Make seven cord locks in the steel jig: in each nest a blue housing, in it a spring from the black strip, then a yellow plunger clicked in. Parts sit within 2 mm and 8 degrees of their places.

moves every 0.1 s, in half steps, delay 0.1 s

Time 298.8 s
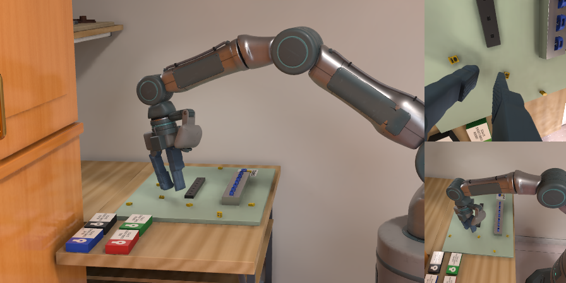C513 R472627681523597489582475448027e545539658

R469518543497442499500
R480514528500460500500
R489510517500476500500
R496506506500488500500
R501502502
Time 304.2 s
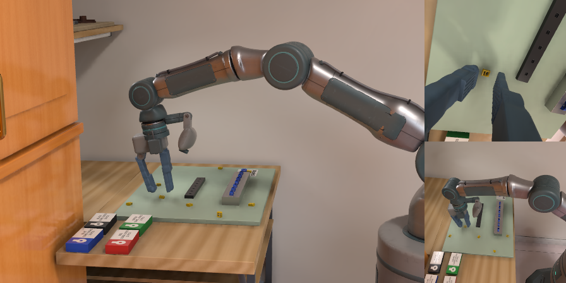C513 R465631691519598498598481491028e542546660

R499504498500508487500
hold
hold
hold
hold
R503506501498502501489
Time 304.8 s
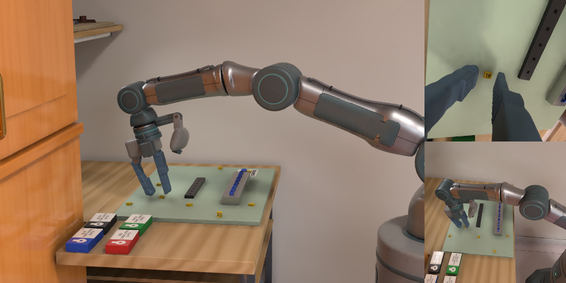C513 R464632691527596497595473487028e536558662

R503514501
R503516501500500500500
R504514499
R504508499
R504502499
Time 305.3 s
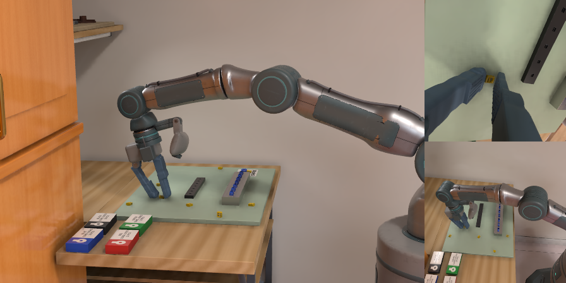C513 R464635691527596496595473486017e536559662

R504500499500500500493
hold
hold
hold
hold
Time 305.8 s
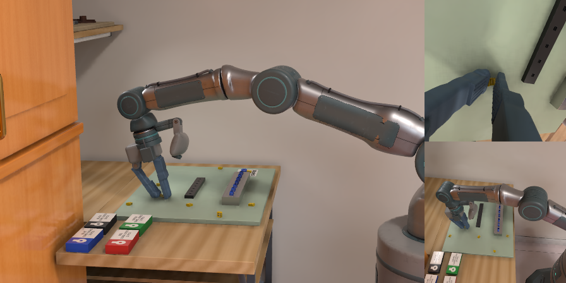C513 R464635691527596496595473486011e536560662

R503502501
R503500501500500500496
hold
hold
R506498500
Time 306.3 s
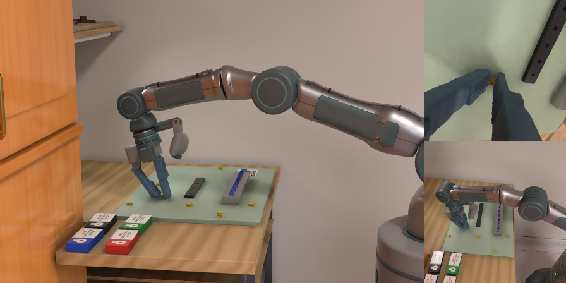C513 R464635691527596496595472486011e535560662

R509498501
R513496500
R515496499501500502500
R508492499501500508500
R504486499501500515500
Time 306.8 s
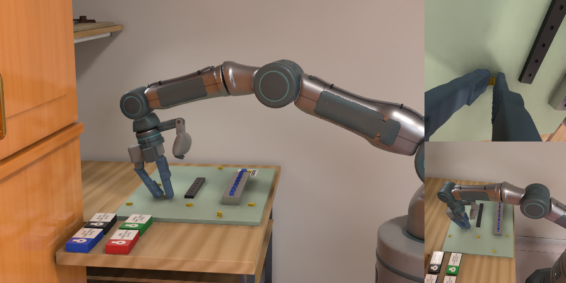C513 R466635691525597496596475486011e538554662

R502486499502500518500
R502490499504500518514
R500492500502500510500
hold
R500498500
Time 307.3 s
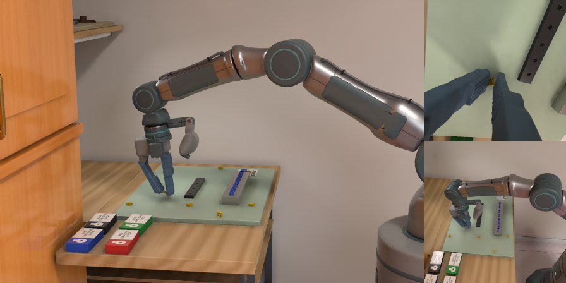C513 R466633691515599498598485486011e543544661

hold
hold
R502498499
hold
R502496499
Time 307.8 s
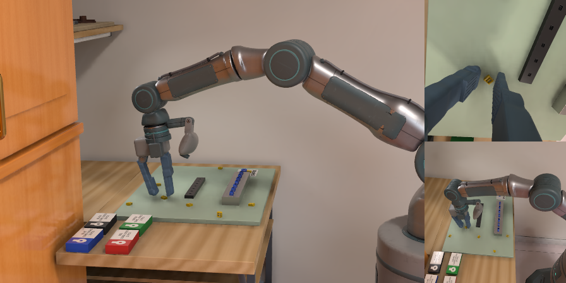C513 R465633691515599498598485486025e543544661

R502488499
R502480499
R502484499501500502503
hold
R504496499
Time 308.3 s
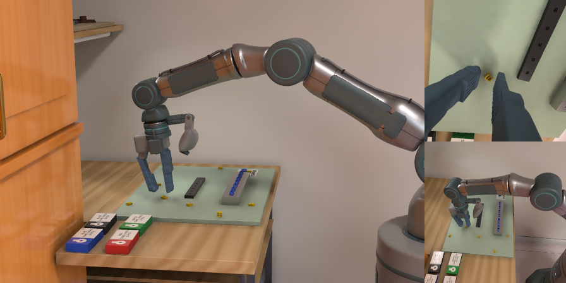C513 R465631691514599498598486486025e543543661

hold
hold
hold
R501496497499516496500
R501494496497532492500
R502496493494548489500
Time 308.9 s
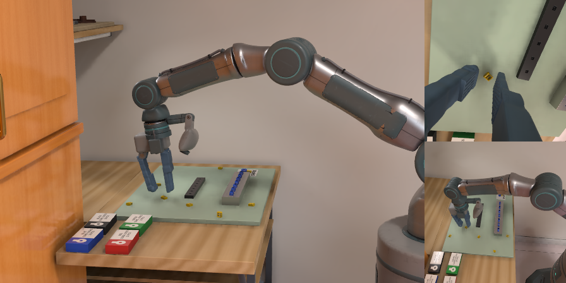C513 R465630691515599497597485482028e543544661

R501498491494558489500
R501502491494556489500
R502504493495546491500
R502504495497532492500
R503502497499520496500
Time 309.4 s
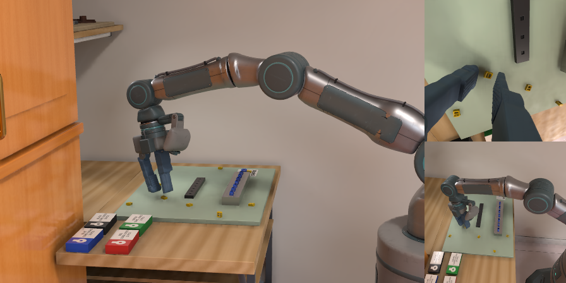C513 R465631689520597483575474440028e539553665

R503502497499510498500
hold
hold
hold
R502506499498498501489
R502514499
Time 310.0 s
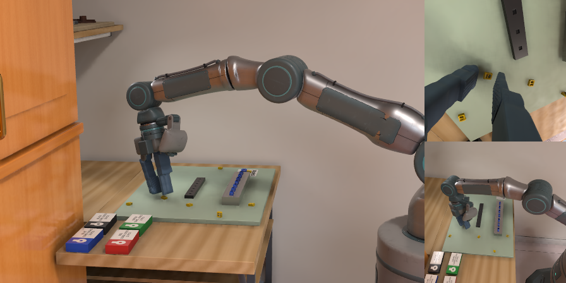C513 R465632688520596482571473435028e539554665

R502516499
R501512497
R504508499
R504504499
hold
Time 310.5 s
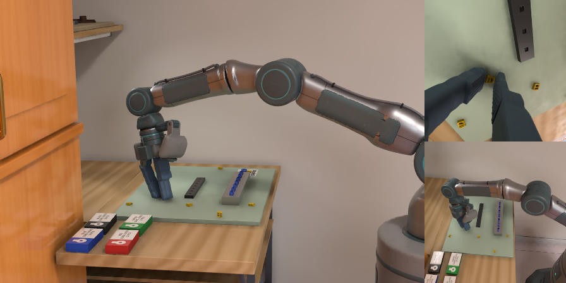C513 R465635688520596481571472436017e539556666

hold
R502500499500500500493
hold
hold
hold
hold
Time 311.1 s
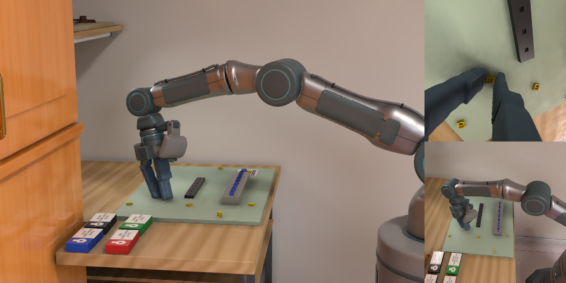C513 R465635688521596481571472436017e538556666

hold
hold
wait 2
R502498499
R502498499501500502497
hold
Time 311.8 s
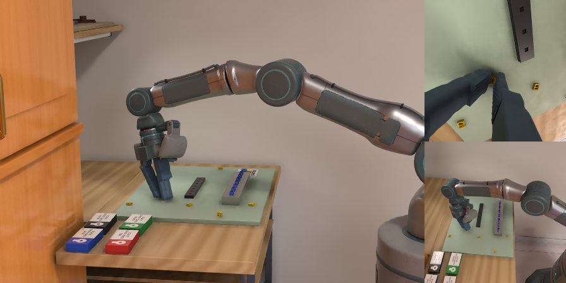C513 R465635688520596481571472436010e539556666

hold
hold
hold
hold
R502500499
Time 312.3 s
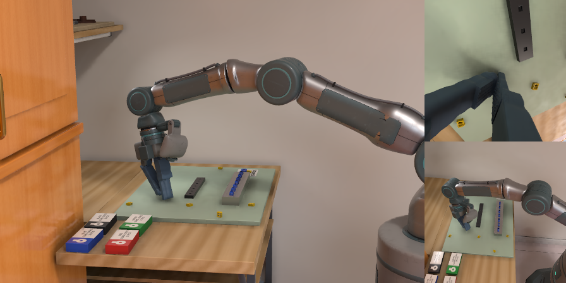C513 R465635688520596481571472436000e539555666

R506498498500500500507
R509496495
R512500491
R510498492503500501500
hold
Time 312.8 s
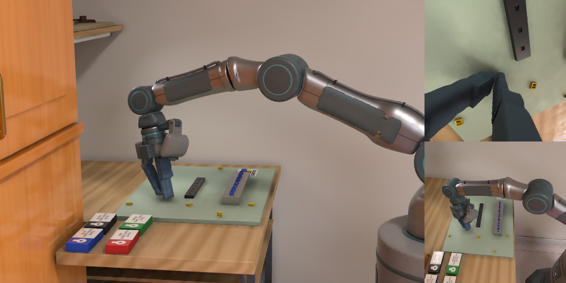C513 R466634687520596481571473435004e539553665

hold
R502498499
hold
hold
hold
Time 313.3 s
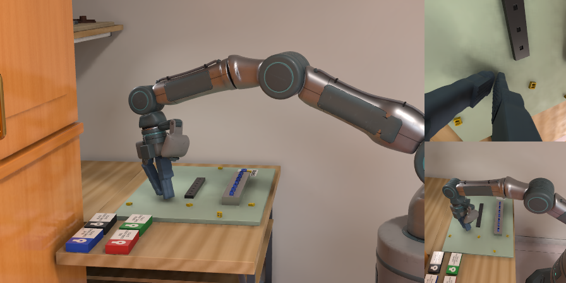C513 R466634687520596482571474435004e540552664

hold
R502494499510500509500
R502490499518500519520
R504488499
R503490501505500507523
